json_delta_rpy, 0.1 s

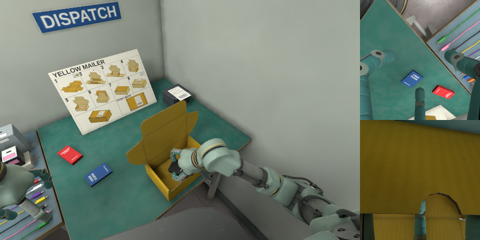R 456 -130 837, 50 30 -81, -11 95 29, 51, tips 0 -39 146, 34 21 147, -18 11 142. L 371 269 975, 3 -1 -100, -18 98 -1, 85, tips 0 50 146, 43 -25 147, -44 -25 147. Base. Head -18 44. Camera 103 -24 1430, 69 -22 -69, -31 -95 0

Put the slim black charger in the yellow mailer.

{"right": {"grip": 0.25}}
